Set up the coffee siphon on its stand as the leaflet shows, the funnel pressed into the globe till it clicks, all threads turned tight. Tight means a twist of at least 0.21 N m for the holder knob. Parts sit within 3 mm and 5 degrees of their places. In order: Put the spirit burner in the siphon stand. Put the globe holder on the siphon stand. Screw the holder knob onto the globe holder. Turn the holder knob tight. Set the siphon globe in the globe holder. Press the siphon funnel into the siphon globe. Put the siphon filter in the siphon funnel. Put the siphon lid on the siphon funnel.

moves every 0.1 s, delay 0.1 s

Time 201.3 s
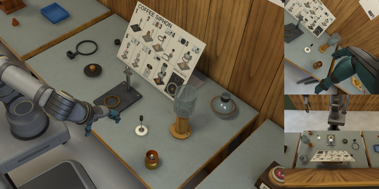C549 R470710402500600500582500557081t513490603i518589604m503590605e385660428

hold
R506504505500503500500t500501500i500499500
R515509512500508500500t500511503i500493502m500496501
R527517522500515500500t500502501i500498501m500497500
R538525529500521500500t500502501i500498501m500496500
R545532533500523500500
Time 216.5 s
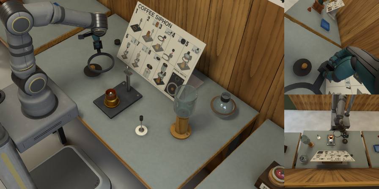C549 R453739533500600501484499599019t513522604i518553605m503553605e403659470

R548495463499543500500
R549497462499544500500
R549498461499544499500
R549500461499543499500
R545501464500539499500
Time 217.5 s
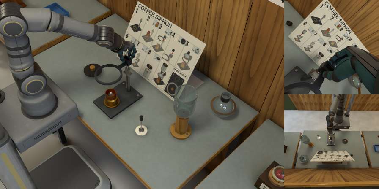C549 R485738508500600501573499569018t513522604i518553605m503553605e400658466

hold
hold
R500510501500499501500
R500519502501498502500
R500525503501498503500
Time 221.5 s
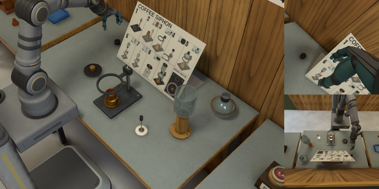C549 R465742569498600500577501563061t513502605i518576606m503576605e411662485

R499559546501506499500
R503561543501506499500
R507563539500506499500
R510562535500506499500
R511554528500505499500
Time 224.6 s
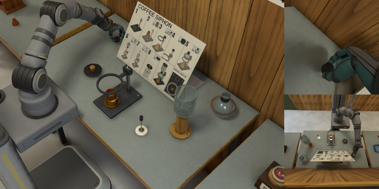C549 R467780593500600500585500553025t513519604i518556605m503557605e417691520

R480433474499492500500t501508499m500497499
R477435468500489500500t501513497i499492498m500495498
R476438462500486501500t501514497
R476441457500483501500t501513497m500496499
R477444452499480501500
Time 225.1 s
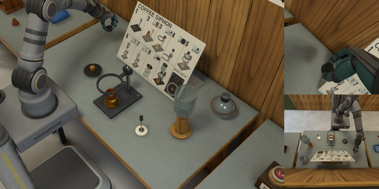C549 R459754582500600501577499564025t513519605i518556605m503556605e413671503

R479447447499477500500
R482451443499474500500
R488456439499472500500
R494461437499469500500t500512497
R502468435499466501500i500493498
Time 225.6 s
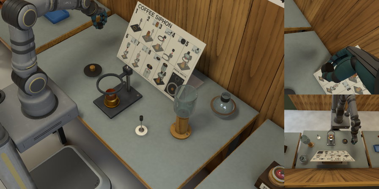C549 R452734560500600500552500585025t513519604i518556605m503556605e404659476

R510474433500462501500
R519482433500459501500
R528491434501456501500t501513497i499492498m501495498
R536500439501455501500t501514497i499491498
R541509444501455501500
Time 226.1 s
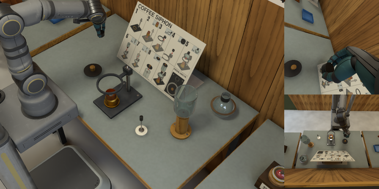C549 R458725533501600499501501600025t512519604i518556605m503556605e396658466

R544515451500455500500
R544520457500455500500
R544524462500455500500
R543526467500455501500t502513497i500492497
R539526472499459500500
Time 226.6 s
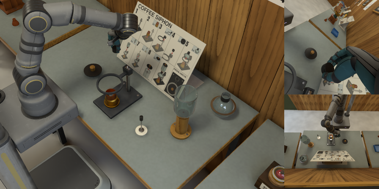C549 R475732515501600500443500582025t512519604i518556606m504556605e417662476

R531522478499465500500t502512498i500493498
R521517485500475500500t501515497i499491498
R512510492500486500500t501517496i499490497m500494498
hold
Rt501515496m500495498
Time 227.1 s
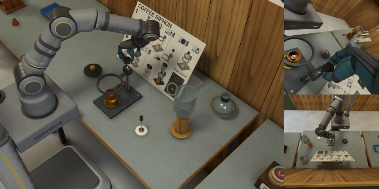C549 R485739508500600500415500553024t513519605i518556605m504556605e435672482

Rt501514497i500491498
Rt501513497i500492498
R500501500
R499506500i499492498
R498513500t501512497
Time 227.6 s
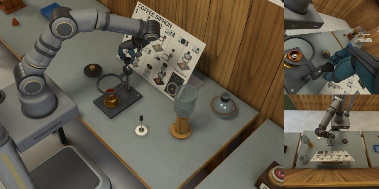C549 R485739508500600500415500553024t513519605i518556605m503556605e435673482

R498516500
R498516500m500496499
R500513500t501513497
R500510500t501514497i499491498m500495499
R500507500m500495498
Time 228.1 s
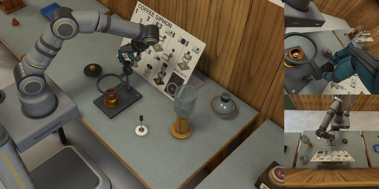C549 R485744508500600500415500553025t513519604i518556605m503556605e436673482

hold
Rt501513497i500492497
Ri500492498
Rt501512497i500493498m501496499
Rt501515497i499491498
R501501500500503500500t501520495i499488497m501494498
R501501500500509500500t501521494i499487496m500493498
R502502500500523500500t501520494i500488496
R501502501499542500500t501518495m500494498
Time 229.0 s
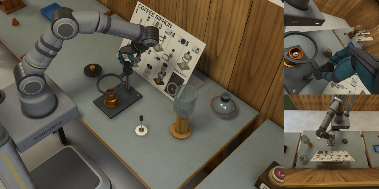C549 R485746508500600500416500555024t513519604i518556606m504556605e436673482

R501502501500559500500t502517496i499489497
R501501501500570500500t502516496i499490497
R501501500500574500500
R501501500500576500500t501515496
R501501499500575500500
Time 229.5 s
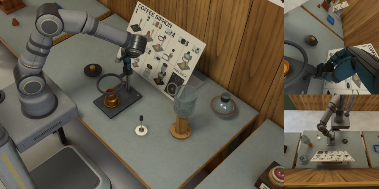C549 R485746508500600499476501597024t513519604i518556605m503556605e424665476

R501502499500573500500m500495498
R500502498500568500500t501517496m500494498
R500502498500556499500t502518495i499488496m500493498
R500501498500544499500t502520495i499486496
R500501499500536499500m501491497
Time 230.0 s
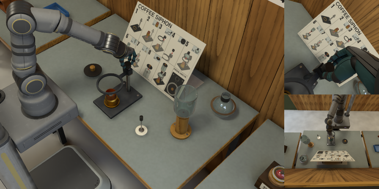C549 R485746508499600499567501574024t513520604i518557605m503557605e405659469

R500501499500533500500t501518495
R500502499500532500500t501516495i499486496
R500502500500532500500t501514496i498487496m500492497
R500502499499532500500t501513497i498488497
R500502499499532500500
